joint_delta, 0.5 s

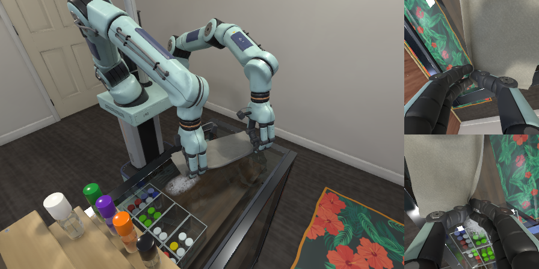R joints 10 36 4 84 -45 69 13, 654 -354 975, 2 -1 -100, 90 -44 2, 0, tips 0 -9 176, 15 5 179, -15 6 178. L joints -24 72 9 40 -52 81 -13, 767 -116 975, 18 -9 -98, -88 42 -20, 0, tips 0 10 176, 15 -6 178, -15 -6 178. Torso joints 526. Camera 973 -700 1487, -50 61 -61, 78 63 -1

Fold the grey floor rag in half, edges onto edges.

R498501499499499498503500t500502498i500500497m500500499 L500505500490500502494500t500498497i500501498m500500498
